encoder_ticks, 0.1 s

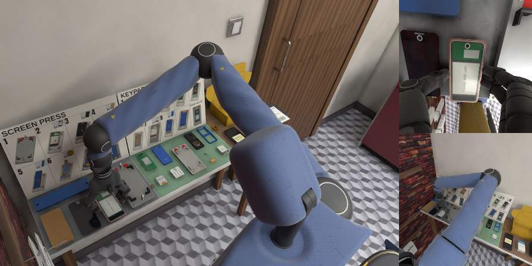R joints 106 11 -110 109 -70 9 -80, 643 96 20, 0 0 -100, -5 -100 0, 67, tips 0 -45 174, 15 44 176, -15 44 176. Torso joints 597. Base. Camera -37 348 1057, 51 -52 -69, -64 -76 9
3250,2171,801,3288,1253,2150,1138,67,0,-45,174,15,44,176,-15,44,176,597,0,0,2048

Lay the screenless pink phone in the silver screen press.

3262,2181,809,3293,1247,2162,1135,52,0,-36,172,15,37,174,-15,37,175,597,0,0,2048
